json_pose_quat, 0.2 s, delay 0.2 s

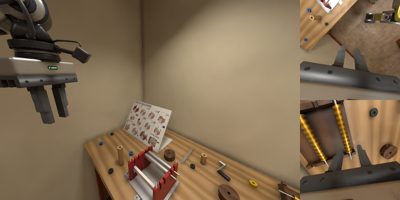R 310 -557 947, -14 14 -98, -68 70 20, 37. L 359 215 1268, 0 0 -100, -98 18 -1, 24. Base. Head -2 15. Camera 133 -3 1365, 96 -3 -26, -3 -100 0
{"right": {"position": [0.310, -0.557, 0.947], "rotation": [0.038, 0.375, -0.922, -0.091], "gripper": 0.037}, "left": {"position": [0.359, 0.215, 1.268], "rotation": [0.001, -0.642, 0.767, -0.003], "gripper": 0.024}, "base": [0.000, 0.000, 0.000], "head": [-0.027, 0.267]}

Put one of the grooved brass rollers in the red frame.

{"right": {"position": [0.299, -0.586, 0.920], "rotation": [0.048, 0.378, -0.918, -0.111], "gripper": 0.040}}
